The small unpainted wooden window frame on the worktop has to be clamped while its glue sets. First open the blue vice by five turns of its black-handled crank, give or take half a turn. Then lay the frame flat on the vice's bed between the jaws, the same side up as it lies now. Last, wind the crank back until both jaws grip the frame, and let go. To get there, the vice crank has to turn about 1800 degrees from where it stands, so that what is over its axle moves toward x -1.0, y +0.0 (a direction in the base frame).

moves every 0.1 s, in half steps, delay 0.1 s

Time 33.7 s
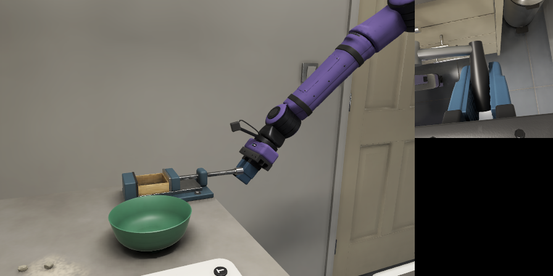C512 R521568434440577478466500594023e625454428

R545424516500502500540
R539426514500500500540e539442468
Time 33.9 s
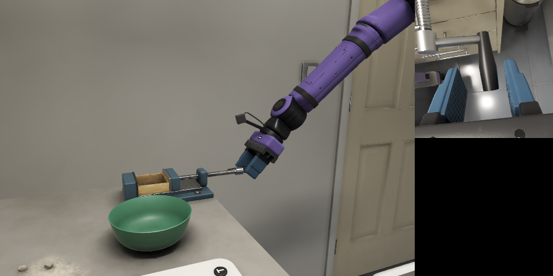C512 R527560435439577479466500594065e630448425

R534432511
R528444509
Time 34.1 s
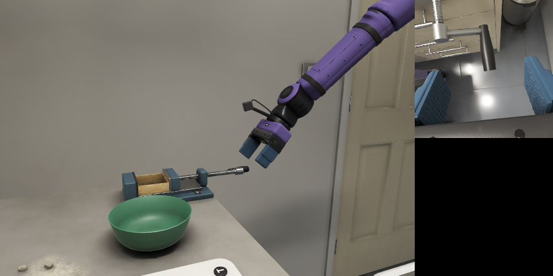C512 R531552437440577479466499594094e634442421

R522460508
R511476502
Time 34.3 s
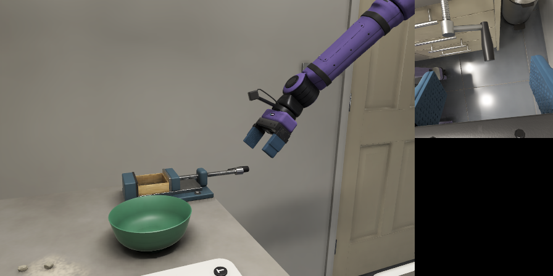C512 R533547438439577479466499594094e636439419

hold
hold
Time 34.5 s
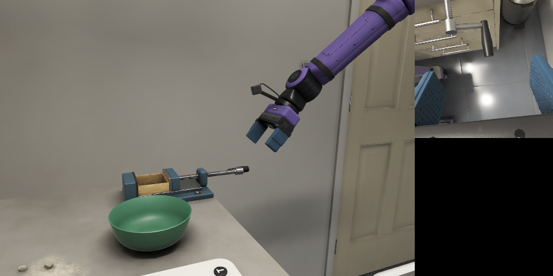C512 R534545438440577479466500594094e637438419

hold
hold
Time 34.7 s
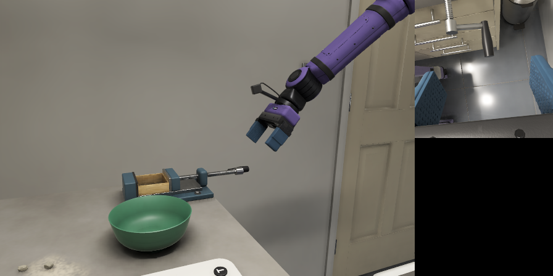C512 R534545438440577479466500594094e637438419

R501498498
hold
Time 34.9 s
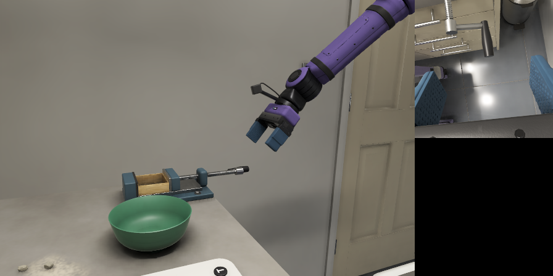C512 R534545438440577479466500594094e637438419

hold
hold
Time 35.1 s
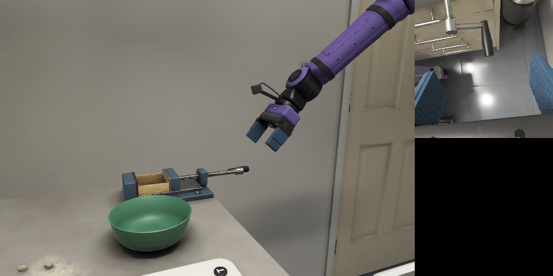C512 R534545438440577479466500594094e637438419

hold
hold
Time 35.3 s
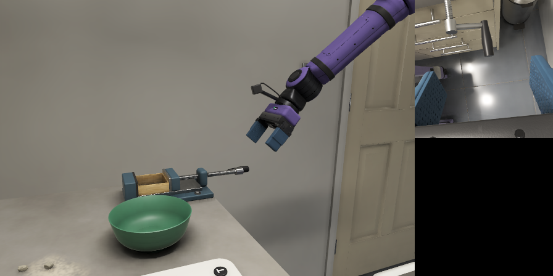C512 R534545438440577479466500594094e637438419

done
